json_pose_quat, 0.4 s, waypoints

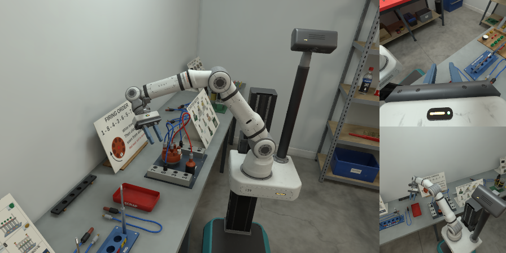R 278 -480 1148, 57 55 -61, 70 -72 0, 31. Base. Camera 1239 -270 1716, -89 -7 -45, -11 99 6
{"arm": {"position": [0.278, -0.480, 1.148], "rotation": [0.165, -0.830, -0.337, -0.413], "gripper": 0.031}, "base": [0.000, 0.000, 0.000]}

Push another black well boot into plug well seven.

{"arm": {"position": [0.278, -0.481, 1.149]}, "base": [0.085, -0.002, -0.039]}
